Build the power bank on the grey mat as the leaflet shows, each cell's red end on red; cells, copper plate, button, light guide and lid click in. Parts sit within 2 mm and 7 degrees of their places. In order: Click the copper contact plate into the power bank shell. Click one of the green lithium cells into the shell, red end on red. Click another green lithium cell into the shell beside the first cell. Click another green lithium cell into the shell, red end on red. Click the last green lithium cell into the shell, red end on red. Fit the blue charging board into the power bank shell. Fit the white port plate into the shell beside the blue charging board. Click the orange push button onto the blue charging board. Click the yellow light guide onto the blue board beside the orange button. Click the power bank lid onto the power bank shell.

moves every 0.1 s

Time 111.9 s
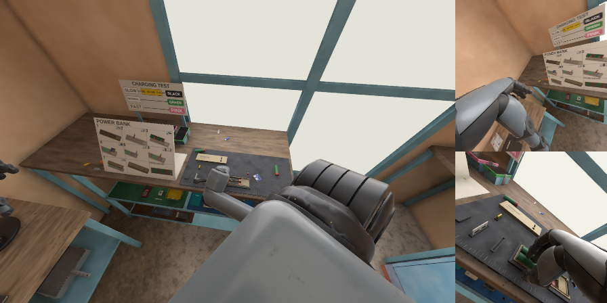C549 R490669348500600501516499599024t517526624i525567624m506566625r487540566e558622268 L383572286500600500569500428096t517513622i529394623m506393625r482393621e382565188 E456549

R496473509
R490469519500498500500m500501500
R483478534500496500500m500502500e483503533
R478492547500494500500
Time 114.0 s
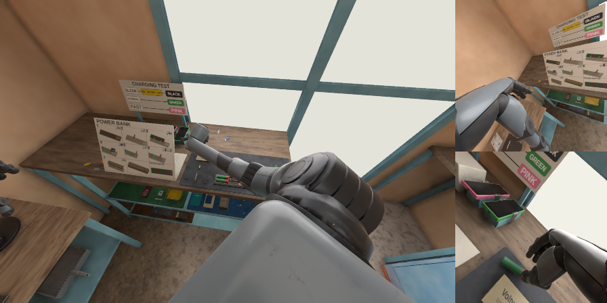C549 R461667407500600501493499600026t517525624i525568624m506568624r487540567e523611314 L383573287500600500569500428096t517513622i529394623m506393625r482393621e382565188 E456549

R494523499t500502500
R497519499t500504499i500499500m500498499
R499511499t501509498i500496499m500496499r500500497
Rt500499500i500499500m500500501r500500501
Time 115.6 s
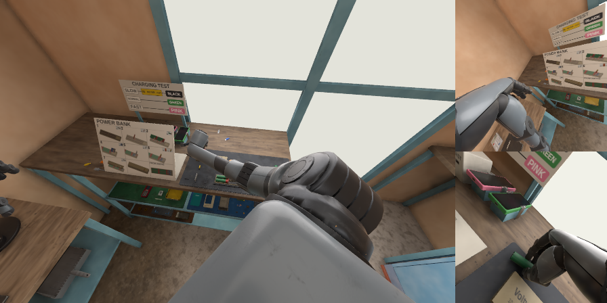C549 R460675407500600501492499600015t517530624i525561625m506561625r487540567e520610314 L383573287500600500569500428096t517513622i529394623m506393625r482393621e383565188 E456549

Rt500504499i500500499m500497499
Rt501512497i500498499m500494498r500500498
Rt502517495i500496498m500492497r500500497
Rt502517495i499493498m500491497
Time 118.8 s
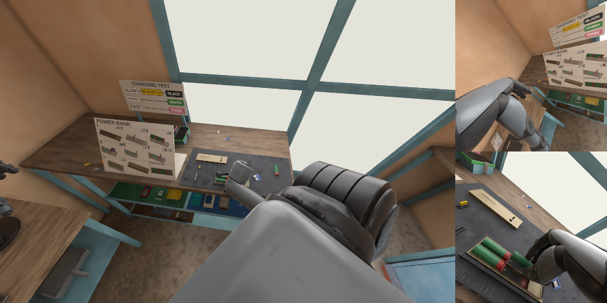C549 R512669354500600500515500599011t517533623i525561624m506560625r487542557e569617263 L383572287500600500569500428096t517513622i529394623m506393625r482393621e382565188 E456549

hold
hold
R502501500500499499500
R504502499500498498500
R504503499
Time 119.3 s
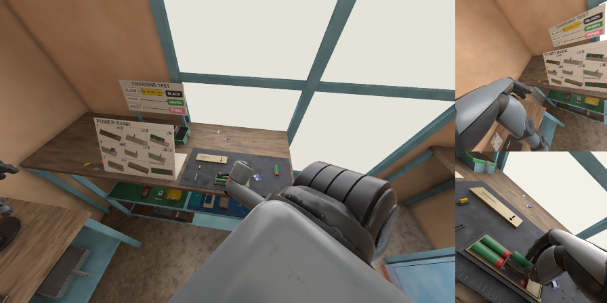C549 R513670354501600500513500599011t517533623i525561624m506560625r487542557e570617263 L383572287500600500569500428096t517513622i529394623m506393625r482393621e383565188 E456549

R502504500
R500505500
R499505500
R499504500
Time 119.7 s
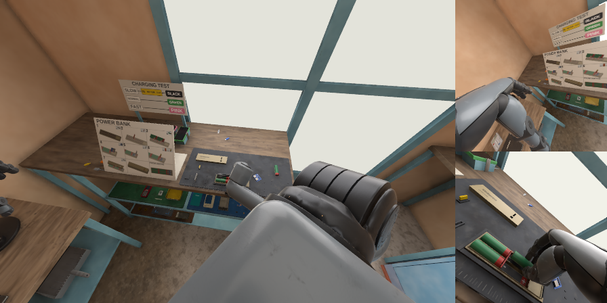C549 R513672354501600500513500599011t517533623i525561624m506560625r487542557e570617263 L383572286500600500569500428096t517513622i529394623m506393625r482393621e383565188 E456549

R498502500
R498502500
R498502500m500490495r500501499
R499503500
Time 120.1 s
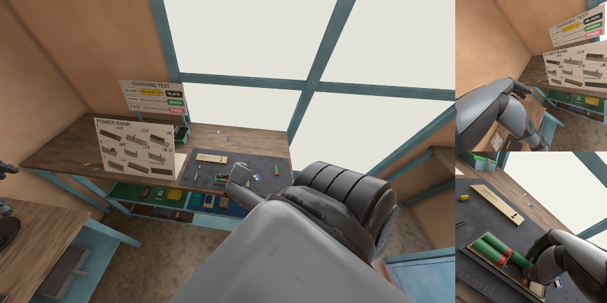C549 R512672354501600500513500599011t517532623i525560624m506560624r486543557e569617263 L383572287500600500569500428096t517513622i529394623m506393625r482393621e382565188 E456549

R500503500
R501502500
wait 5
Rt501508498i500497499m500495498
Rt500499500i500499500m500499500
Ri500501500m500501500
Rt500499500i500502500m500502500
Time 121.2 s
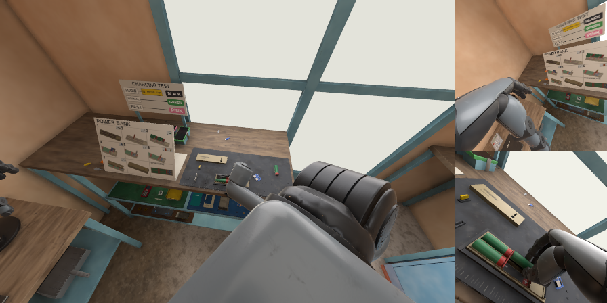C549 R512673354501600500513500599014t517530624i525561624m506561625r486543556e569617263 L383572287500600500569500428096t517513622i529394623m506393625r482393621e382565188 E456549

Rt500498500i500503500m500502500
Rt500498500i500503500m500503500
R500501500t500496500i500503500m500503500
Rt500498500m500503500r500499502
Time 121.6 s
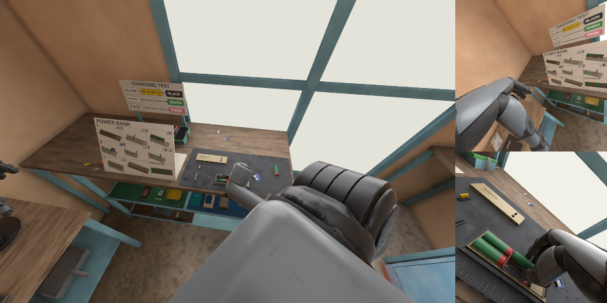C549 R512673354501600500514500599021t517527624i525565624m506565625r486543556e569617263 L383572287500600500569500428096t517513622i529394623m506393625r482393621e382565188 E456549

Rr500499505
Ri500501500r500499505
R500495500m500501500r500499505
R500487500500501501500r500499505
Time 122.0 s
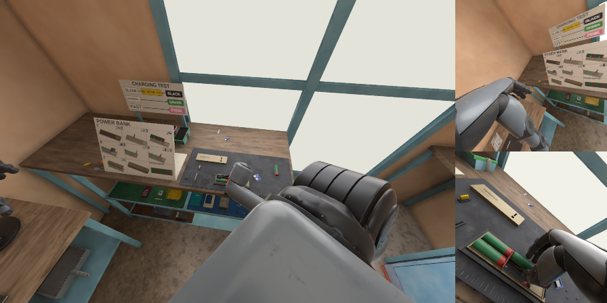C549 R512672354501600500514500599023t517527624i525566624m506566625r487541562e569617263 L383572287500600500569500428096t517513622i529394623m506393625r482393621e383565188 E456549

R497485497500502501500r500499504
R491490491500502501500r500499503
R489497489
R492505493
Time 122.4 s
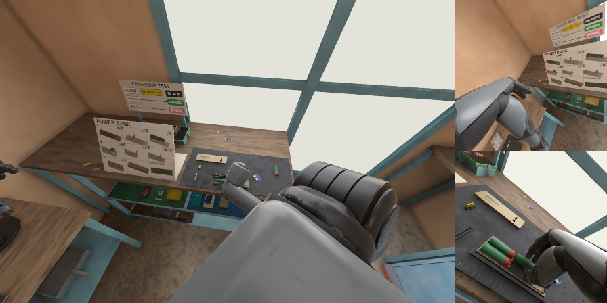C549 R509668351500600500516500599023t517527624i525566624m506567625r487540566e568617261 L383572287500600500569500428096t517513622i529394623m506393625r482393621e383565188 E456549

R496510497
R499511500
R500510500e501500503
hold
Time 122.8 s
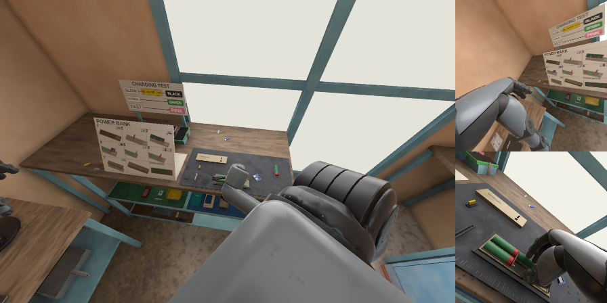C549 R508671351500600501516499599023t517527624i525566624m506566624r487540566e567618261 L383572287500600500569500428096t517513622i529394623m506393625r482393621e382565188 E456549

hold
hold
R500495498t500498500i500503500m500504501
R502484499499502500500
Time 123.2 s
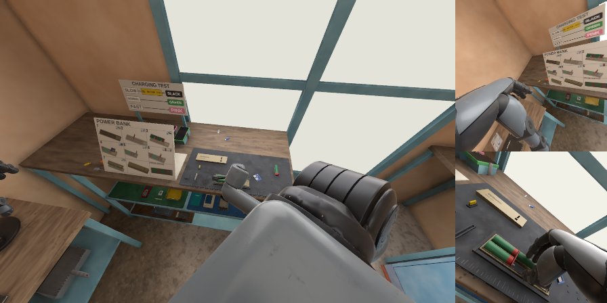C549 R508669351500600500516500599025t517526624i525568624m506568625r487540566e567617261 L383572287500600500569500428096t517513622i529394623m506393625r482393621e382565188 E456549

R513474504500510500500
R527473507500519500500m500501500
R540483509499528500500m500499500e499500503
R548494512499534500500e499501508
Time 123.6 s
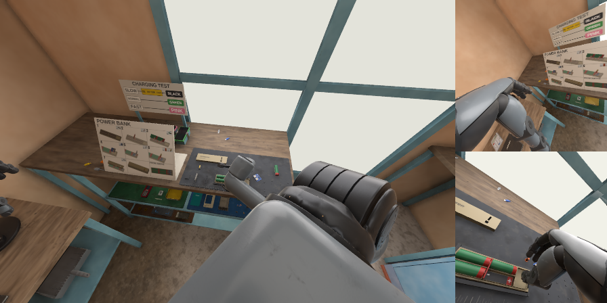C549 R522661354500600500547500588028t516525624i526569624m506570625r487540566e566618261 L383572287500600500569500428096t517513622i529394623m506393625r482393621e383565188 E456549

R551499514500537499500e494504509
R551501513500537499500e494504513
R552500514500538499500e492505516
R552500514500537499500e486506518
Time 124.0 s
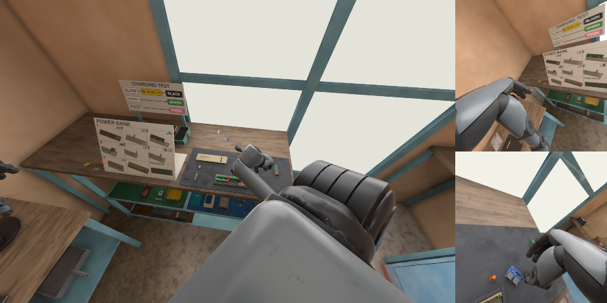C549 R544660360499600500587500550028t516525624i526569624m506569625r487540566e563620265 L383572287500600500569500428096t517513622i529394623m506393625r482393621e382565188 E456549

R551500513499537499500e483507521
R550501512499537499500e484505525
R545505511500533499500e487503525
R537510510500526499500e491502522
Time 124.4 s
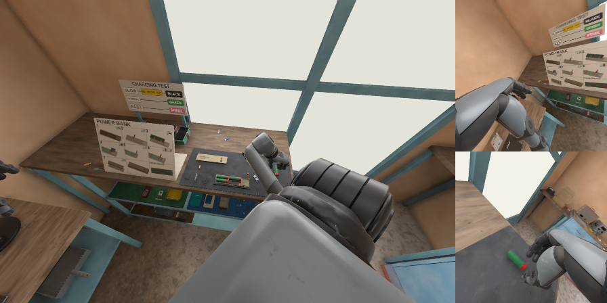C549 R564662365499600500600501501028t516525624i526569624m506569625r487540566e557622275 L383573286500600500569500428096t517513622i529394623m506393625r482393621e383565188 E456549

R523514506500516499500
R510514502500507499500
R503509500
hold
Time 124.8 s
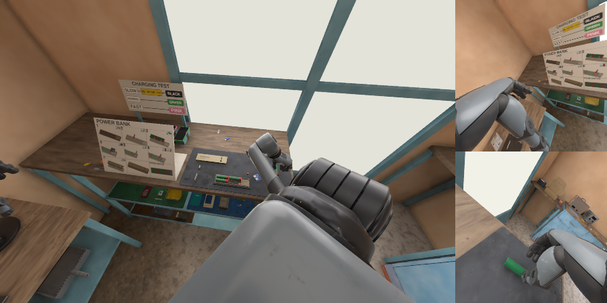C549 R569667366500600499600500491028t516525624i526569624m506569625r487540566e555622279 L383572287500600500569500428096t517513622i529394623m506393625r482393621e382565188 E456549

hold
hold
hold
R499508505500501500500
R499516509
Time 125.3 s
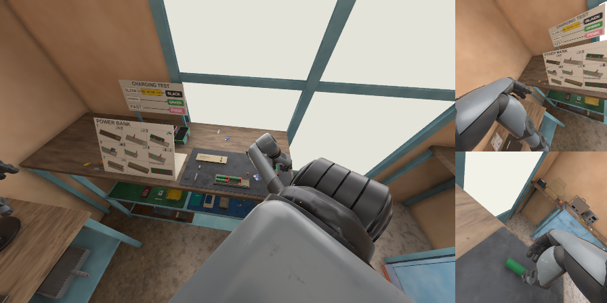C549 R568668367500600499600500490028t516525624i526569624m506569625r487540566e555622280 L383572287500600500569500428096t517513622i529394623m506393625r482393621e382565188 E456549

R499518508
R499516504
R500510501
hold
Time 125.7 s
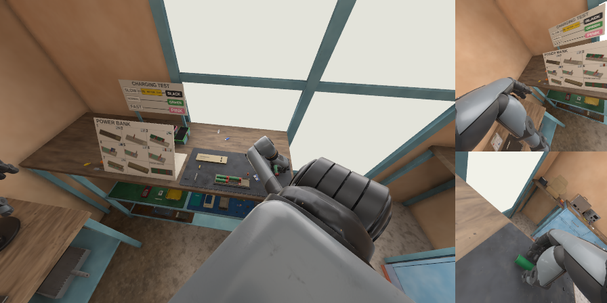C549 R568675369500600499600500490028t516525624i526569624m506569625r487540566e553622281 L383572286500600500569500428096t517513622i529394623m506393625r482393621e383565188 E456549

hold
hold
Rt500503500i500498500m500497500
Rt500505500i500496500m500494500
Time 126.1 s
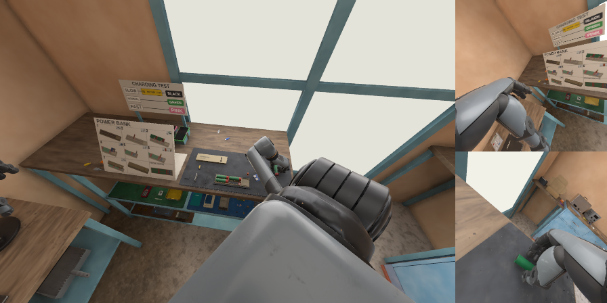C549 R568675369500600500600500490027t517525624i526569624m506568625r487540566e553622282 L383572287500600500569500428096t517513622i529394623m506393625r482393621e382565188 E456549

Rt500505500
Rt500505500i500496500m500494500
Rt500505500i500496500m500494500
Rt500505500i500496500m500494500
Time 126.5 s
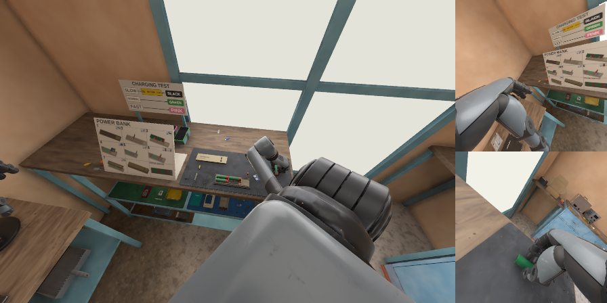C549 R568675369500600500600500490015t517531624i525564624m506562625r487540566e553622282 L383572287500600500569500428096t517513622i529394623m506393625r482393621e382565188 E456549

Rt500500499i500496500m500500499
Rt500499499i500496500m500500499
Ri500496500
Rt501508499i500499500m500495499
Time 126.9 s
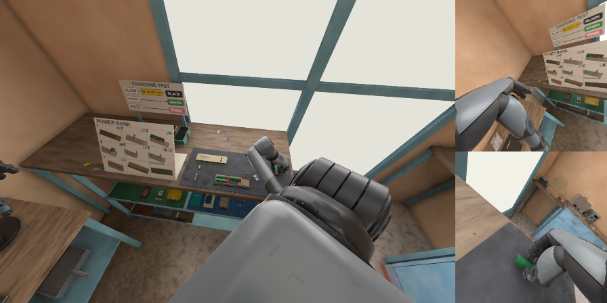C549 R568675369500600500600500490015t516529623i525560625m506562625r487540566e553622281 L383572287500600500569500428096t517513622i529394623m506393625r482393621e382565188 E456549

Rt502515497i500497499m500492498r500500497
Rt502519495i500495498m500491497
Ri500494497m500491496r500500497
Ri499492497m500490496r500500497
